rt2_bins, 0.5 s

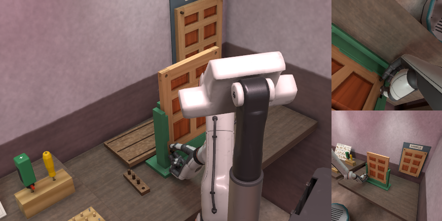R 482 -422 106, 96 -26 -10, -10 3 -99, 22, tips 21 44 176, 34 88 177, 9 88 178, -14 57 94, -30 55 84. Base. Camera -240 603 1133, 49 -67 -55, -83 -56 -5

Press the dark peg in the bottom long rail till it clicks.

0 144 124 129 128 128 128 214 128 128 128 128 129 129 128 128 128 128 128 128 128 128 128 128 128 128
